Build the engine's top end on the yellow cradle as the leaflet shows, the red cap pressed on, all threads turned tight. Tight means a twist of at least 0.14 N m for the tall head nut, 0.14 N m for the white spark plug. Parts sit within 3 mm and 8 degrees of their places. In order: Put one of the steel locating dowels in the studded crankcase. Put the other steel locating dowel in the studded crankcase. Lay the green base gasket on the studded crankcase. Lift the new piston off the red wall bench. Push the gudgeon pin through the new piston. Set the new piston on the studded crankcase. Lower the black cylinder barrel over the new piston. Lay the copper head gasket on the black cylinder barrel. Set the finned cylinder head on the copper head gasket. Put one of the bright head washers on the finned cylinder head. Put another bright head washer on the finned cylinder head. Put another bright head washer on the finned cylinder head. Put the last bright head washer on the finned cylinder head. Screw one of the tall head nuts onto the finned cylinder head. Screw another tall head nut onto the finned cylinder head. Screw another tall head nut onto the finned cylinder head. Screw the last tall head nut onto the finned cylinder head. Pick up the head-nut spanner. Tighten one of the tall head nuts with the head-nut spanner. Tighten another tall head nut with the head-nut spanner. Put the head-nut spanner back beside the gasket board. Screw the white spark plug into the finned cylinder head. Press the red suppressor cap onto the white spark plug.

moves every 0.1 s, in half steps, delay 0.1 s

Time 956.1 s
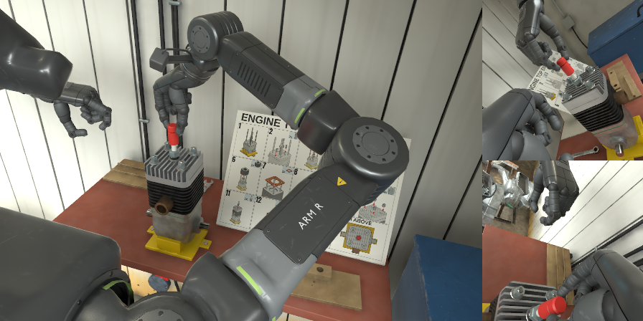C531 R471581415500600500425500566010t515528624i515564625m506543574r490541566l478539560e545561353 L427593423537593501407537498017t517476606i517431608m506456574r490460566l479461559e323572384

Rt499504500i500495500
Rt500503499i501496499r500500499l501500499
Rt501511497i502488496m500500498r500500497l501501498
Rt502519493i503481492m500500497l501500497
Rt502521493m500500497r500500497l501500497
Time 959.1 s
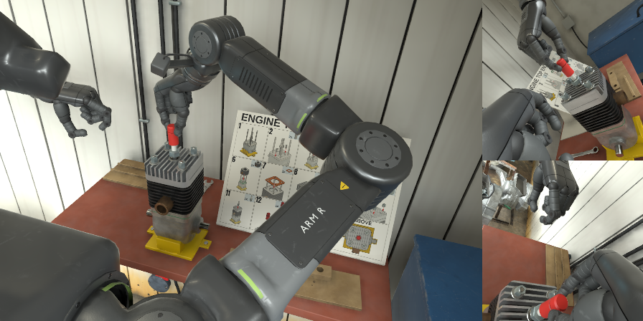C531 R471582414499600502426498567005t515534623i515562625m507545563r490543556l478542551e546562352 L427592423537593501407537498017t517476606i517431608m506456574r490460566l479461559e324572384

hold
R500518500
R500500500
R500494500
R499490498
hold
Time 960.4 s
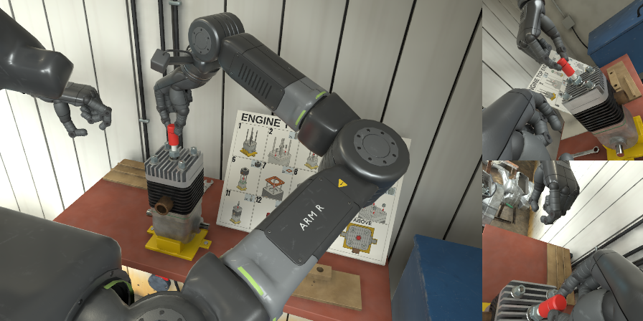C531 R471582415500600500425500566005t516533624i515562625m507545563r490543556l478542551e546562353 L427592423537593501407537498017t517476606i517431608m506456574r490460566l479461559e323572384

Ri500502500
Rt500499499i500502499
Rt500499500i500502500
Rt500495500i500505500m500500502r500499501l500499501
Rt500491500i500507500m500499506r500497503
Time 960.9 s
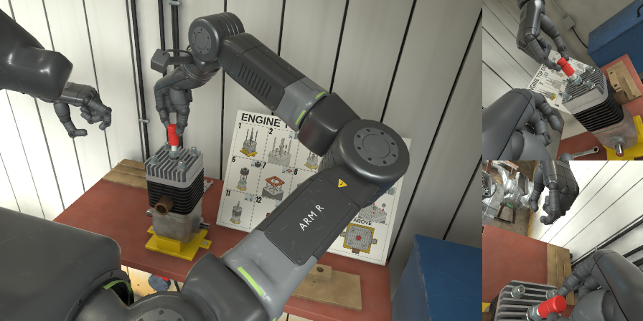C531 R471582415500600500425500566010t516529624i515564625m507545562r490543556l478542551e546562353 L427592423537593501407537498017t517476606i517431608m506456574r490460566l479461559e323572384

Rt500493500i500505500r500498506l501498505
Rt500497500m500500506r500499504l501499503
R501498497m499500506r500500503l501499506
R501492497r500500502
R501482497l500499504
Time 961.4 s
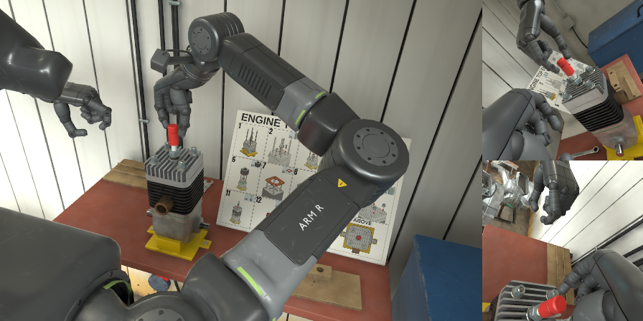C531 R471582415500600500425500566020t516522624i515571625m507544571r490540561l478540555e546562353 L427593423537593501407537498017t517476606i517431608m506456574r490460566l479461559e323572384

R502468495m500500502r500500502l500500502e495480498
R508458493r500500502
R528460482503504501500r500500502
R548468468506506504500r500500502
R571480454506508506500
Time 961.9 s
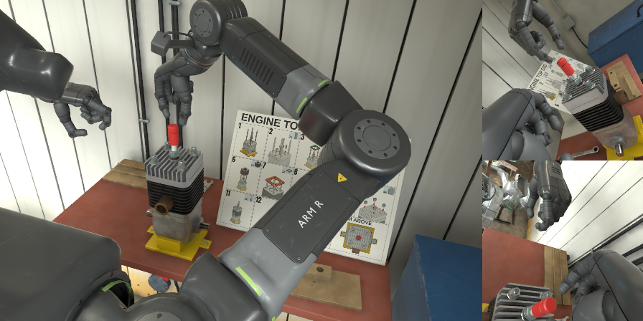C531 R474573413499600501426499568020t516522624i515571625m506543574r490540565l478539559e548558349 L427593424538593501407538498017t517476606i517431608m506456574r490460566l479461559e323572384

R585488445506510506500e565520425
R590494443506510506500e563520414
R590494443507510508500
R587494445507510508500
R585494445506510506500
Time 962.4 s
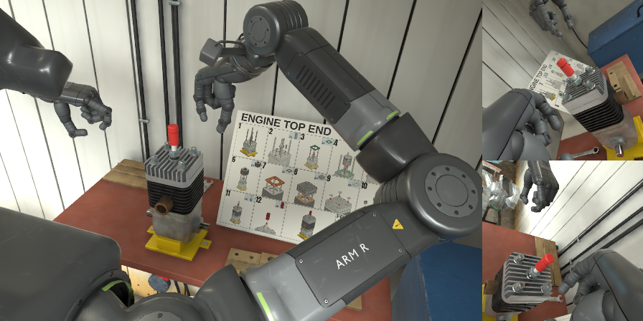C531 R494571401494600508432490573020t516522624i515571625m506543574r490540566l478539559e561563331 L428592423537593501407537498017t517476606i517431608m506456574r490460566l479461559e323572384

R575494453506508504500
R562494459504506505500
R543496470503504503500
R525496481503504501500
R510498492
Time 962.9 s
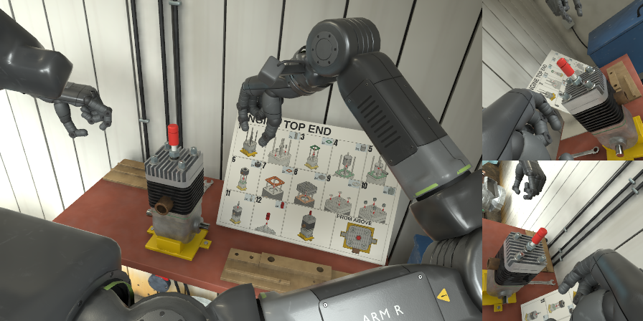C531 R513570389489598514438482577020t516522624i515571625m506543574r490540566l478539559e569571312 L428592423537593501407537498017t517476606i517431608m506456574r490460566l479461559e323572384

hold
R499498498
hold
hold
hold
hold
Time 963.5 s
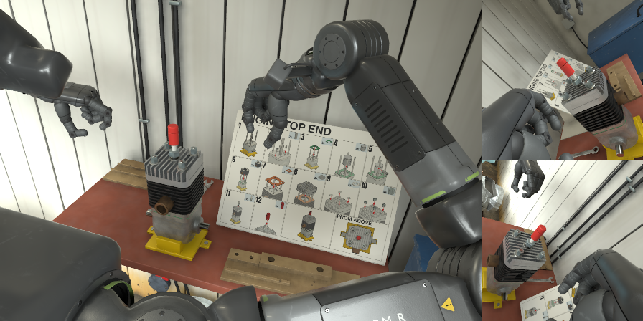C531 R513570389489598514439483577020t516522624i515571625m506543574r490540566l478539559e569571311 L428593423537593501407537498017t517476606i517431608m506456574r490460566l479461559e324572384

R497498499
hold
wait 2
L506504504t500499500i500501500
L513512512501502504500t500497500i500503499m500500499r500500499l500499499
L524526526503506508500t500499500i500501500m500500501r499500500l500499500
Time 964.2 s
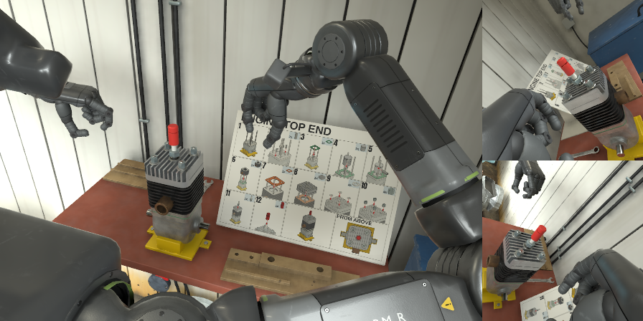C531 R513570389489598514439483577020t516522624i515571625m506543574r490540566l478539559e569571312 L429594425537593501407537498016t517475606i517432608m506456574r490460566l479461559e325572386

L532538538503508509500t500497499i500503499m500500499r500500499l500500499e544496540
Re499494498 L542550549506508511500t500499500i500501500m500500501r500500501l500500501e557498548
R499496498 L551556556506510513500i500502500e569498552
L554562559505510513500i500500501l500500501
L555564561505510515500
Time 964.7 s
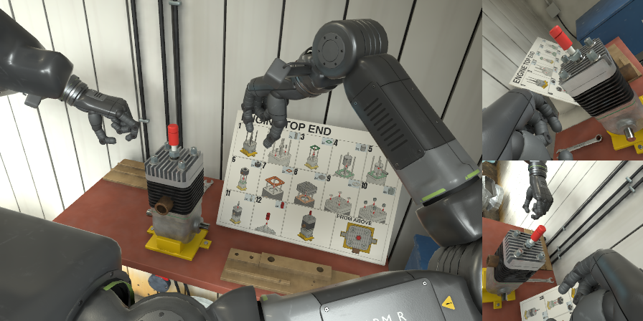C531 R513570389489598514439483577020t516522624i515571625m506543574r490540566l478539559e569570311 L439606437528596501404528507013t517473606i517433607m506457574r490460566l479461560e337572396

L555564561507512514500
L555562561507512514500
L554562558506510513500e599518535
L554562553506510513500
L555560542506508513500
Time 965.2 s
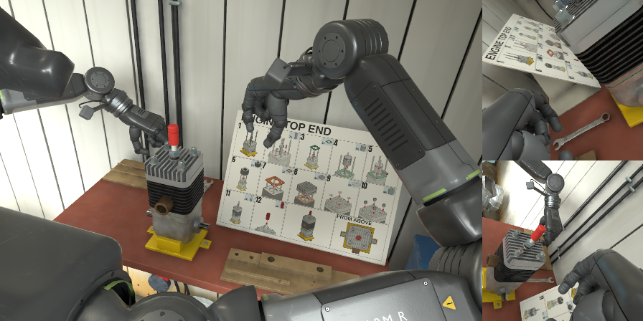C531 R513570389489598514439482577020t516522624i515571625m506543574r490540566l478539559e569570311 L454625454514599503403514519013t517473606i517433608m506457574r490460566l479461560e367577409

L557562529506508511500
L557562518505508509500
L558560509505506507500
L558560503505504507500
L556558497505504507500
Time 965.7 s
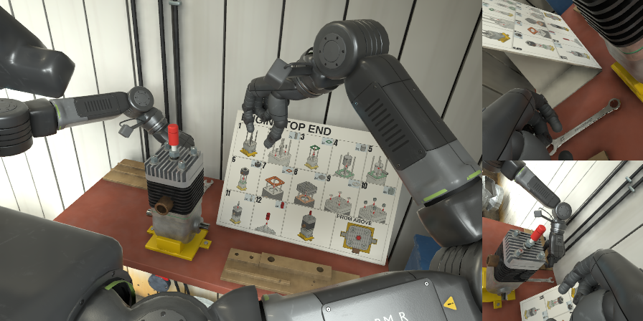C531 R513570389489598514439483577020t516522624i515571625m506543574r490540566l478539559e569570311 L468640459507600506403505525013t517473606i517433608m506457574r490460566l479461560e386585411

L551554495504506505500
L543544496503504503500
L528530496503502503500
L516516497
L506504498
